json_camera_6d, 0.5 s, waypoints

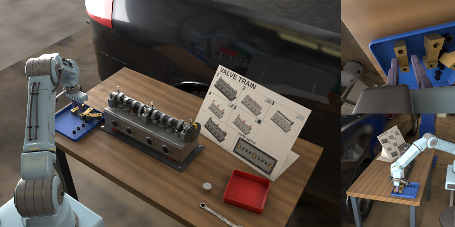R -441 -36 1596, 1 76 64, 82 36 -44, 26. Base. Camera 1030, 0 -77 -64
{"arm": {"position": [-0.441, -0.036, 1.596], "rotation": [0.571, -0.533, 0.624, 0.821, 0.361, -0.442], "gripper": 0.026}, "base": [0.000, 0.000, 0.000]}

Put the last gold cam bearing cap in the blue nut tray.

{"arm": {"position": [-0.442, -0.062, 1.577], "rotation": [0.614, -0.513, 0.601, 0.790, 0.389, -0.475], "gripper": 0.026}, "base": [0.000, 0.000, 0.000]}
